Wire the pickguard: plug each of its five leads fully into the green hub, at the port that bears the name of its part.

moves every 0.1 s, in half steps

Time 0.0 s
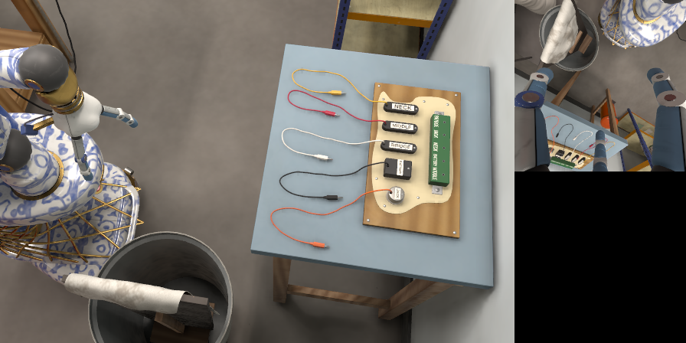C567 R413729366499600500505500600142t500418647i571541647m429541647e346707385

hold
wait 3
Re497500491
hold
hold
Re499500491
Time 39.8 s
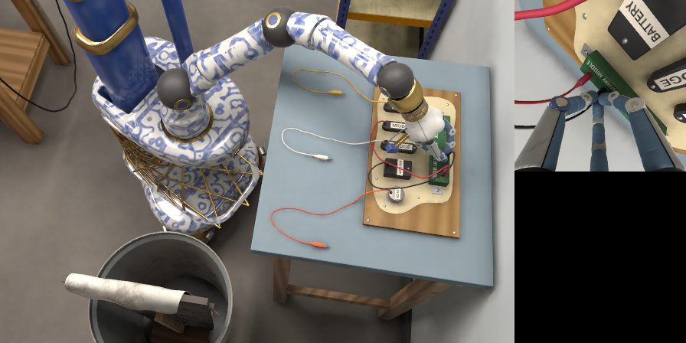C567 R605774377557576469508532594004t500487646i505503644m488503646e511747448

R498496499t500497500i503502500m497501500
R495490503t500494500i507504501m495503500
R484478510t500493500i509505502m495505500
R474466517t500495500i509505502m496505500
R461456525m498504501
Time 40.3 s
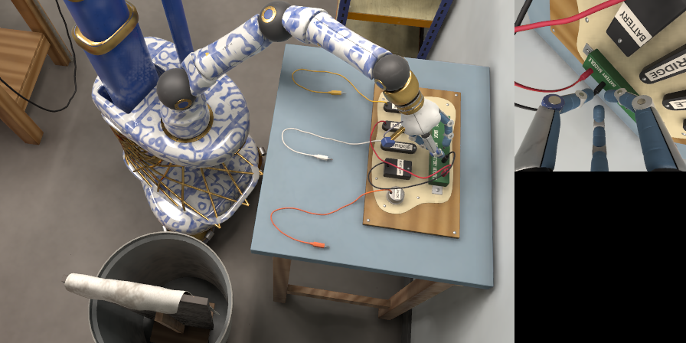C567 R601768379557576469508532594021t500480646i515508646m483508646e509744450

R451454535503502499500i504502501m499503501
R442456545508508496500
R438460550516516490500e454474559
R436468551531532482500
R435474553543546476500
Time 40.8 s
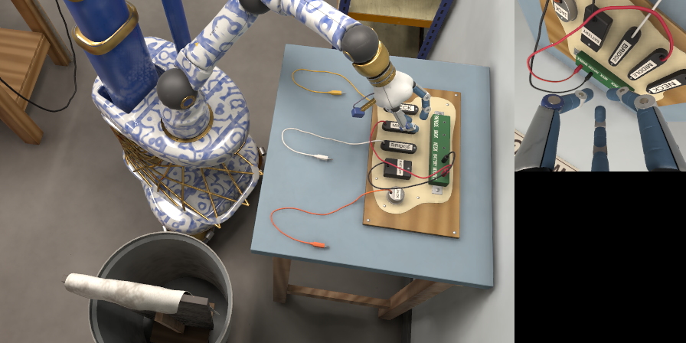C567 R587759390559575472522519596024t500480646i517510646m482510647e496736465

R432480556553554472500
R433486559559558472500e447496561
R433492559563560472500e452506560
R433498559563560472500e450510560
R433502559565558474500e450514560
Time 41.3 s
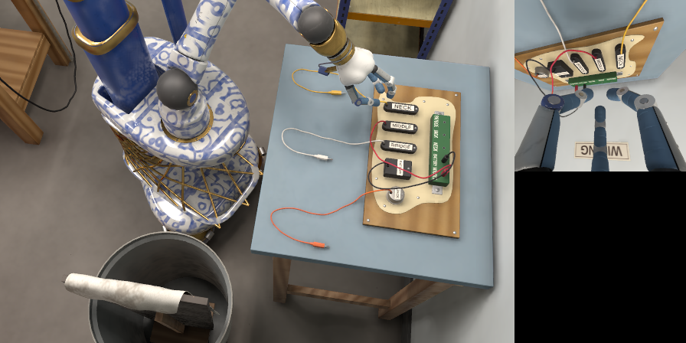C567 R567756408566572479567456559024t500480646i517510646m482510647e481735481

R435508559566558477500e453520557
R435516559568556477500e453526557
R435524559568556477500e451532556
R438532556569556480500e462544555
R443542554571556482500e497576556
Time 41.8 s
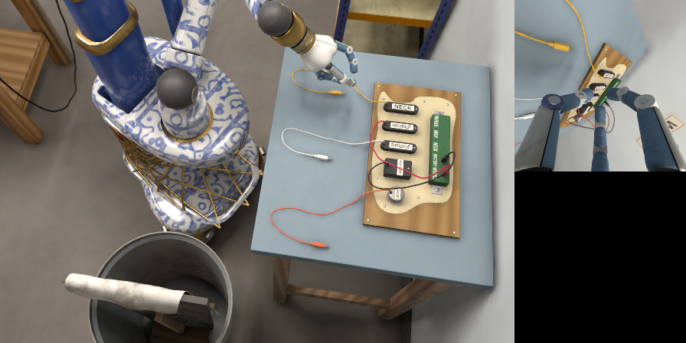C567 R549761423572568488566427482024t500480646i517510646m482510647e468743497

R450552547572554485500e522596549
R458558539572552485500e530598539
R470560528569550486500e523580526
R482558517564544489500e509552518
R489548509549534492500e501532509
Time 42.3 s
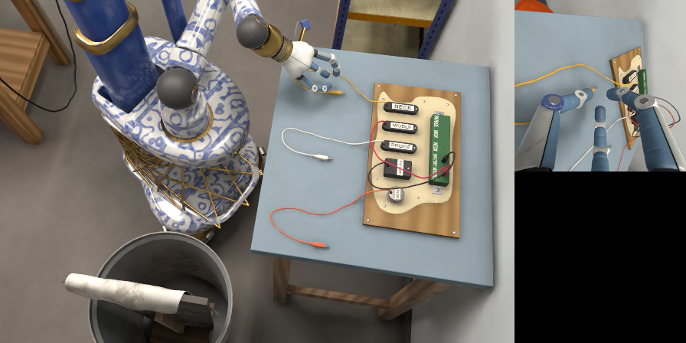C567 R541776431576565495535453419024t500480646i517510646m482510647e472765507

R494536505533522496500e507526504
R499522502517510499500e510518503
R500510500e506508500
R498504499
hold
hold
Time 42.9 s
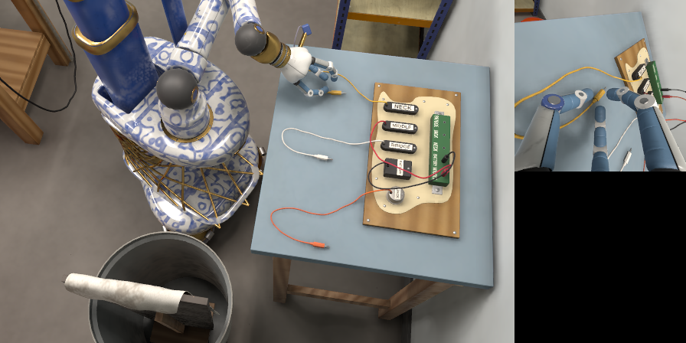C567 R540781432577564497528462412024t500480646i517510646m482510647e474769508

hold
R504502495500502500500e496494501
R507506490e494486500
R508510488500502500500e494484498
R505514489500502500500e494488498
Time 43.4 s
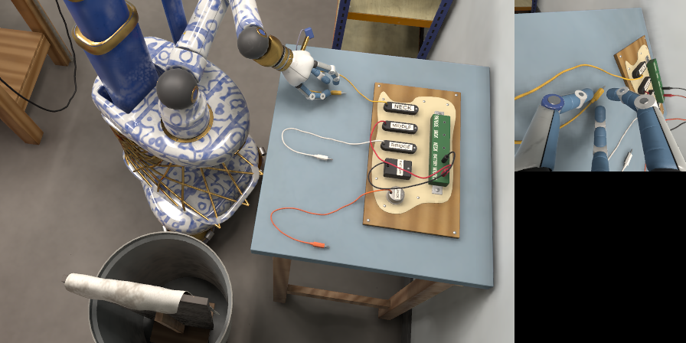C567 R542782430576564496527462412024t500480646i517510646m482510647e473767507

R505514491e498496499
R504514493500502500500t500502500i498499500m502499500
R501514496t500503499i497498499m504498498
R500512500t500502500i499499500m502499500
R500508500t500504500i496498500m504498500
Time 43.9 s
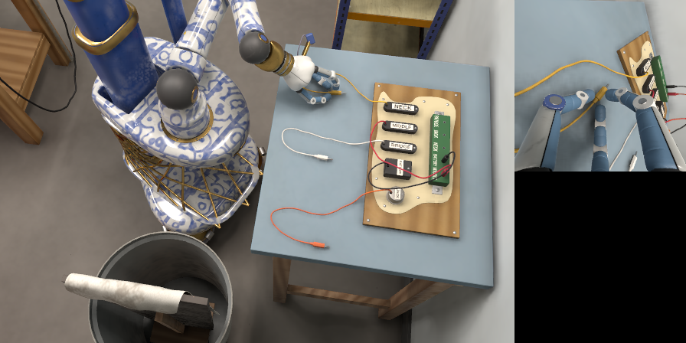C567 R542786429576564495526462411019t500482646i516508646m485509646e473767507

R500506500
R500506500t500504500i496498500m504498500
Rt500504500i496498500m504497500
R501504498t500503501i496498500m504498500
Rt500499500i499499499m502499499
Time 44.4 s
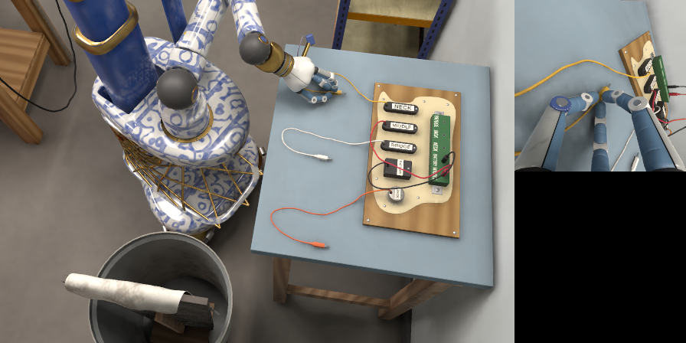C567 R542787429576564495526462411006t500489646i510506646m490506647e472767508

Rt500501499i496498498m504498498
hold
R500502500m503498499
Rt500501500
hold
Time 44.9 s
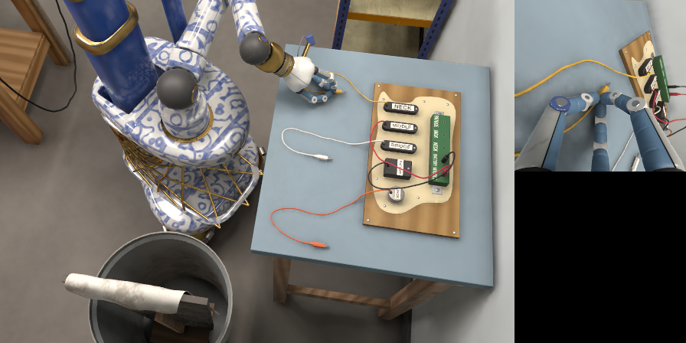C567 R542787429576564495526462411003t500490645i507504645m492506646e472767508

hold
R501496498
R501488498
R503470497494496500500
R508452494487490502500e497464489
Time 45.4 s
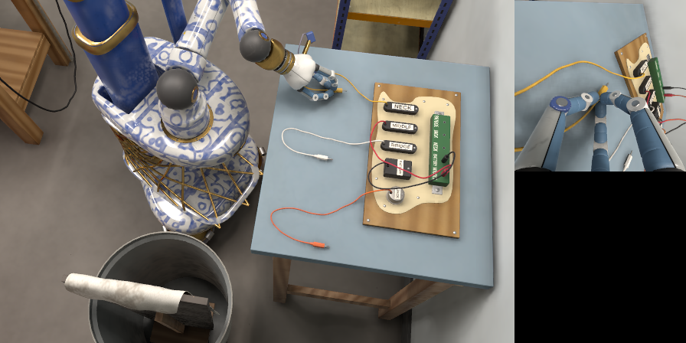C567 R543783428576565495528459413003t500489645i507504645m492506646e473766507

R519436485471480506500e494440479
R532428479455468509500e490426472
R542432471441458513500e509438463
R553438464434450515500e534456458
R561446458432448516500e548466452
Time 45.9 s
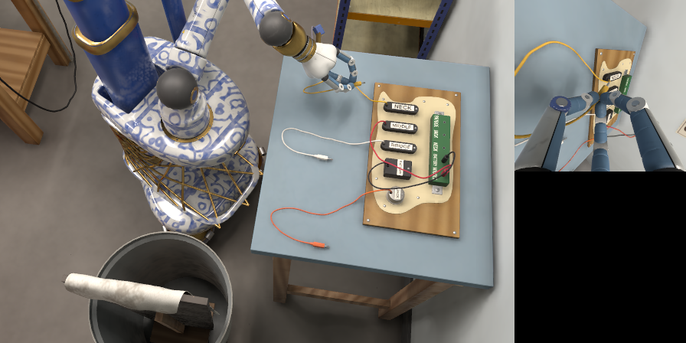C567 R554765421572569489559432457003t500489645i507504645m492506646e475750498

R564456455433446519500e549472450
R569464454433444519500e550476447
R569470453435444520500e551482445
R572476451437444522500e552486441
R574482450436442524500e553490437
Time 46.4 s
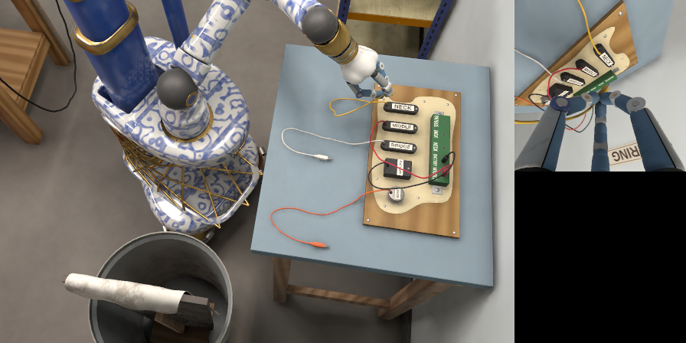C567 R573757408565574482574444536003t500489645i507504645m492506646e489743483

R574488450438442523500e551496436
R574494450440440523500e550500434
R574500450442440526500e552506428
R574506450443440528500e550512426
R574516452443440528500
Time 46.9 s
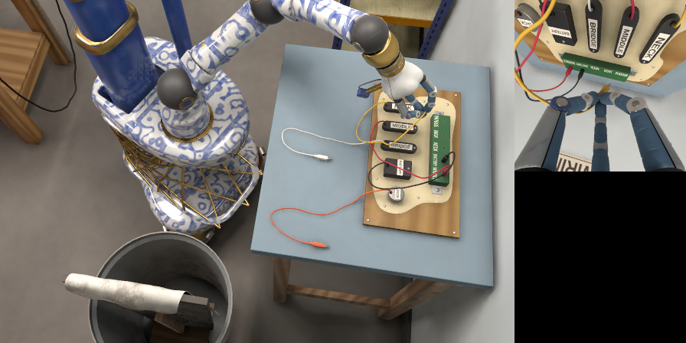C567 R591756396559577476549490587003t500489645i507504645m492506646e504744463

R571524453447442528500
R561532460457450524500
R550538467467460519500
R536538480480476510500
R521532488492490504500
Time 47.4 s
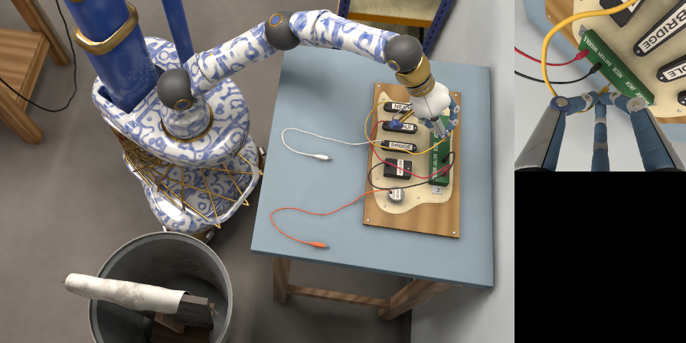C567 R606765386554579471507530595003t500489645i507504645m492506646e512749448

R510522495
R503510497
R500504500500500500500
R500502500
hold
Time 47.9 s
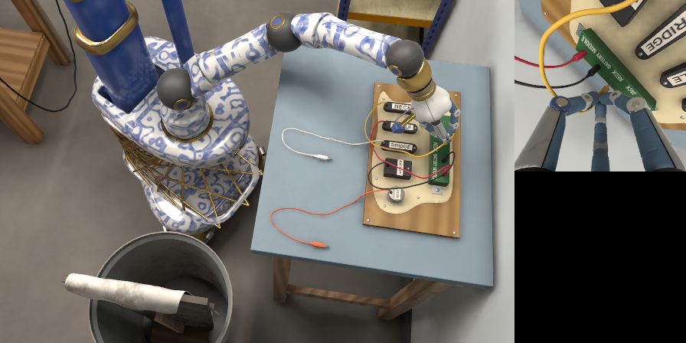C567 R607767385554579471506531595003t500489645i507504645m492506646e513751448

hold
hold
R500502500499500497500
R501504498
R501504498499500497500
R501504498499500497500
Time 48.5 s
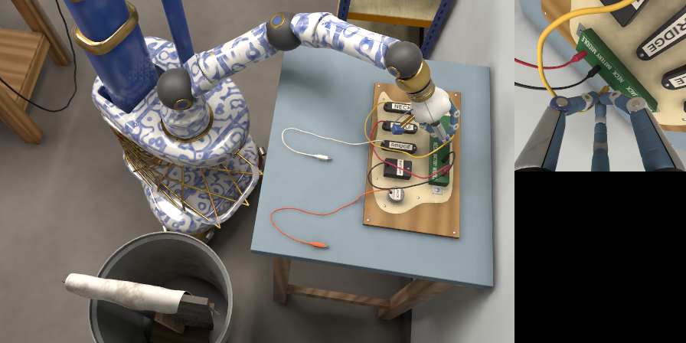C567 R607768385555578470507531595003t500489645i507504645m492506646e513751449

R500506500
R501506498
R500506500
R500506500
R500506500
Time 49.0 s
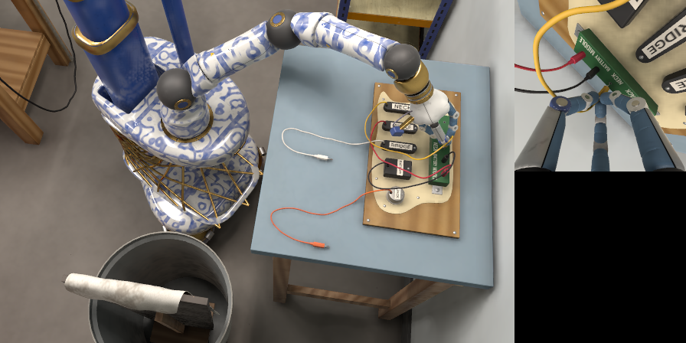C567 R607770385556577470507532595003t500489645i507504645m492506646e513752450

R500504500
R500502500
R500502500
hold
hold
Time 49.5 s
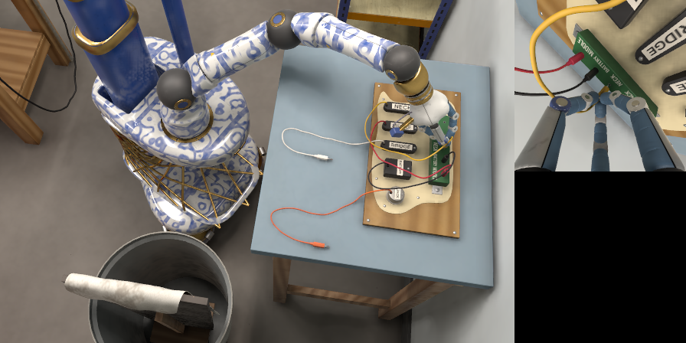C567 R607770385556577470507532595003t500489645i507504645m492505646e513752451

hold
Rt500502500m503498499
R500502500i499499500
R500506500m503498498
R499508502t500502499i498499500m503497498
R499510502
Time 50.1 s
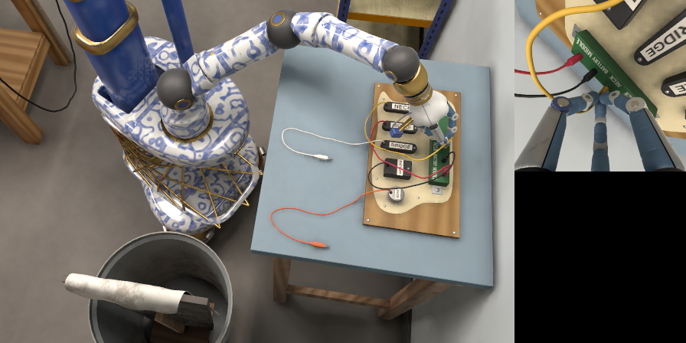C567 R607771385556577470507532595002t500490646i507503645m492505646e513752451

R500514500t500503499i497499499m505497498
R501516498t500504498i497498498m506496497
R502518501500500500500t500505498i497498498e506514508
R504520501
R502520501
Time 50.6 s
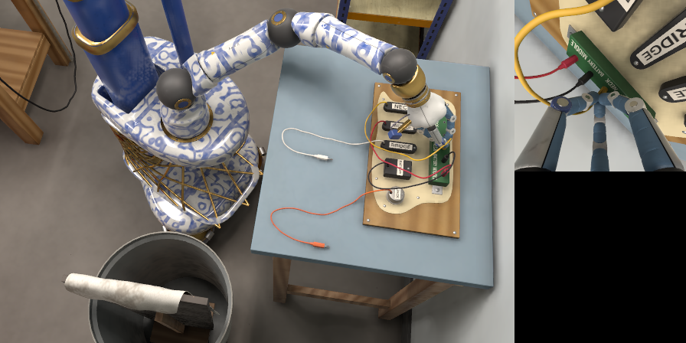C567 R607774385557577470507532594001t500489646i505502644m492504646e514754453

R502520501
R504522501
R504524501
hold
R506524500
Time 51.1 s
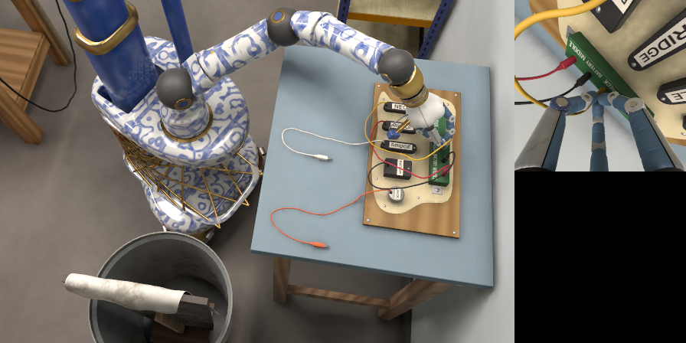C567 R607775386557576469508532594002t500488646i505502644m490502646e514755455

hold
hold
R504514499
R503506499t500505498m507500497
R501504498t500502499i499500500m502500499
R500502500t500499500i501500500m499500500
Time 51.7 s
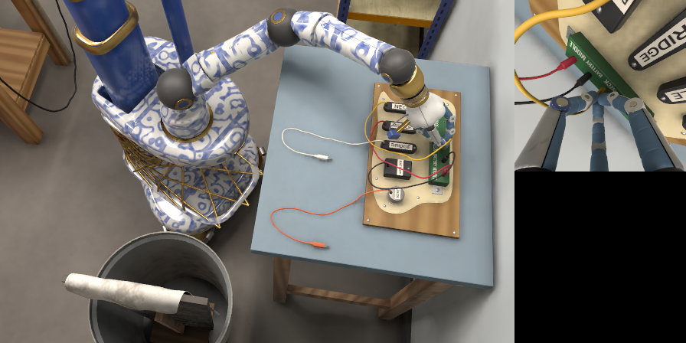C567 R607774386557577470507532594002t500488646i504502644m489502646e514754454

R500500500t500498500i502501500m499500500
R500498500t500498500m498501500
R498494499t500497500i503502500m497501500
R493488502t500494500i507504501m494504500
R480474502t500494500i509506502m494506500
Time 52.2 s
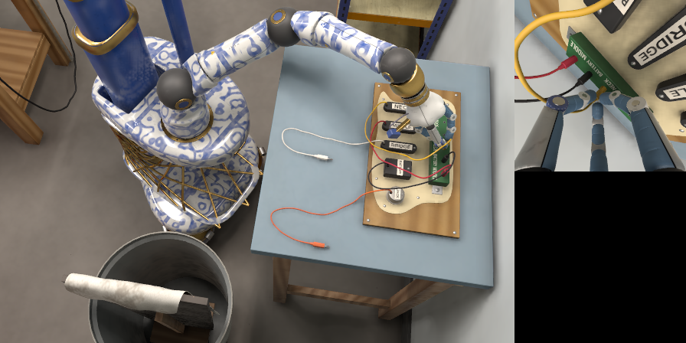C567 R606773386556577470507532595010t500484647i508504644m486503646e513753454

R466462502i509506502m496506500
R446454492i506504502
R433450481500502500500i504502501
R422452467508510496500m500501501e474466509
R417462457516518490500e476468503
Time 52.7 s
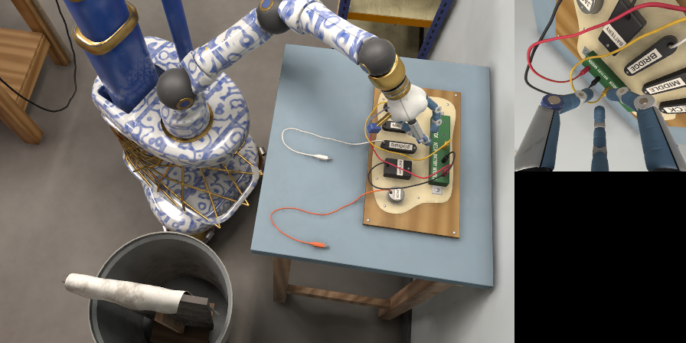C567 R591761382557577470510530595024t500480646i517510646m482509646e507745458

R415472450529534482500m500501500e478468497
R416478447541550475500e480468490
R418484441551558472500e483470482
R419490439556562469500e485472474
R419496437560564469500e487472469
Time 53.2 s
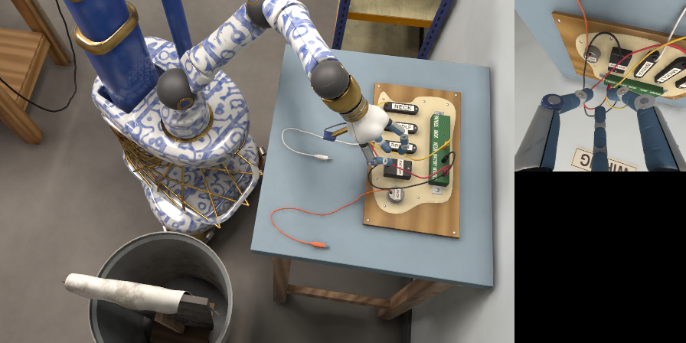C567 R569756367562574474554485583024t500480646i518510646m482510646e501736455

R419500437560562470500e487472462
R420506435561562471500e487474456
R422510436563562472500e486476450
R422516434563562474500e488478446
R424522434563560474500e487480441
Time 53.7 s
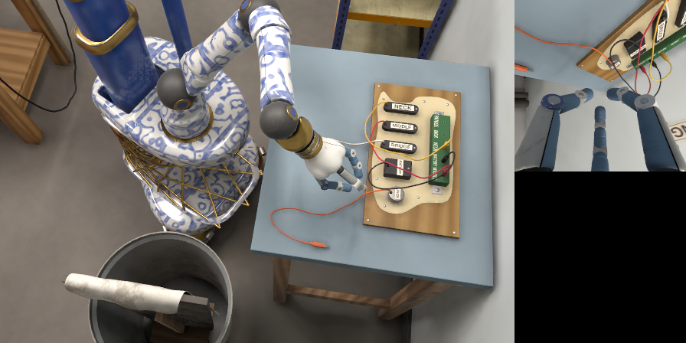C567 R548757350567571479574435517025t500480646i518510646m482510646e498729442

R426530435565560474500e489484436
R428536436567558475500e488488431
R435546440566558477500e490494432
R443554449568558477500e493500435
R458558462565554479500e496506444
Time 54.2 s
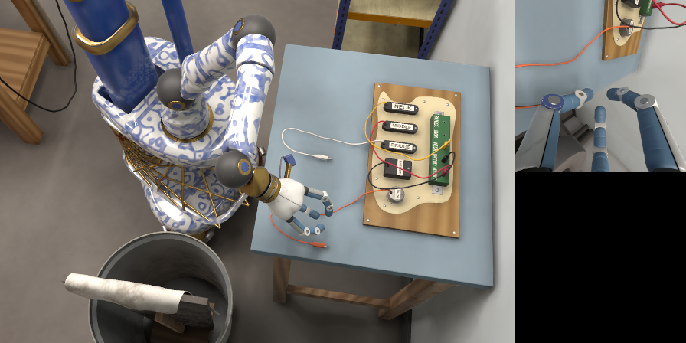C567 R530768333573567484545436438025t500480646i518510646m482510646e495727424

R469560471560548481500e500508454
R482550484546536487500e504510468
R490538493530524492500
R497524497514512496500
R499512497504504499500
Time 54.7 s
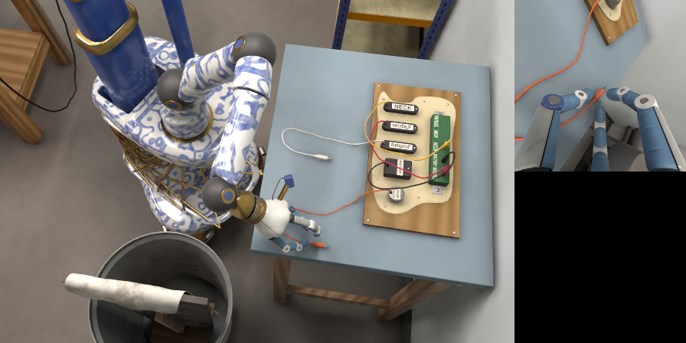C567 R525780329576564487516461409025t500480646i518510646m482510646e495729416

R500504500
hold
hold
hold
R503502497500502500500
R507506492
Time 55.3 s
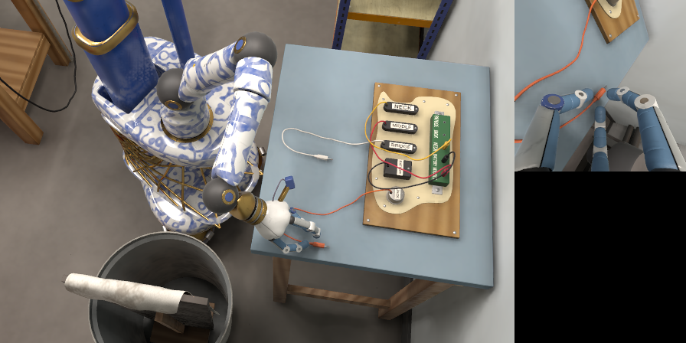C567 R525781329575564486516462409025t500480646i518510646m482510646e496729416

R509510490500502500500
R507512490500502500500
R505512491500502500500
R504512493500502500500t500502500i498499500m502499500
R503510499t500502499i497499499m503499499
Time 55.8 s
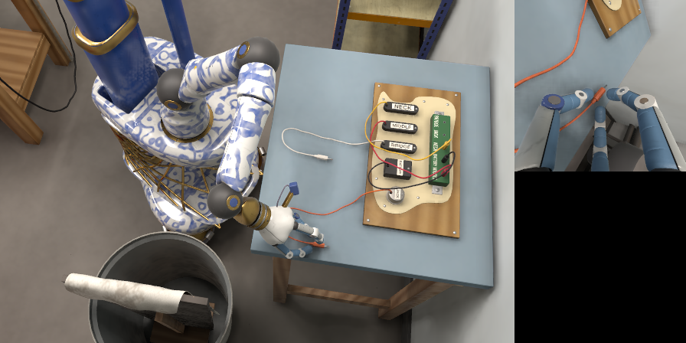C567 R528784326575564485514462409023t500480646i517509646m483510646e497731414

R500510500t500503499i497498499m503498499
R500508500t500504500i497498500m503498500
R500506500i497498501
R500504500t500503501m503499501
R500504500t500504500i496498500m503498500
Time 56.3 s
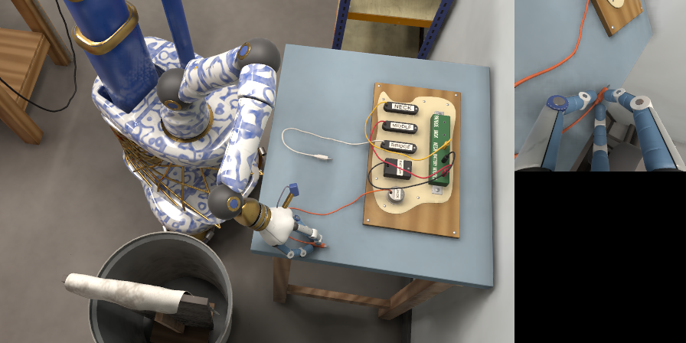C567 R528786326575564485514462409013t500486646i513507647m487508646e497731414

R500504500t500504500i495498500m504498500
Rt500503500i496498500m504498500
R500502500t500501499i496498498m503498498
R500502500t500502499i497498498m503498498
Ri497498498
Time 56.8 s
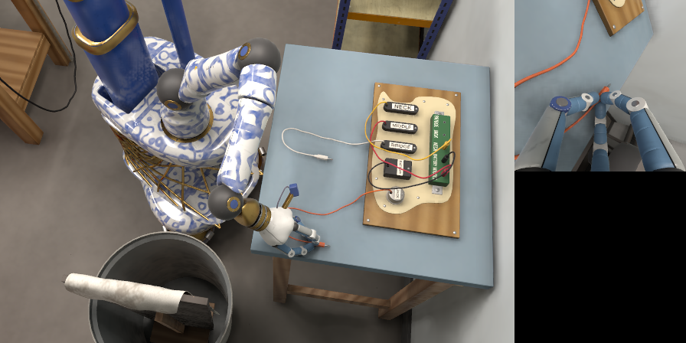C567 R528787326575564485514462409003t500490645i507504645m491506645e498732414

hold
Rt500501500m502498500
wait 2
Rm502498499
hold
R500496500
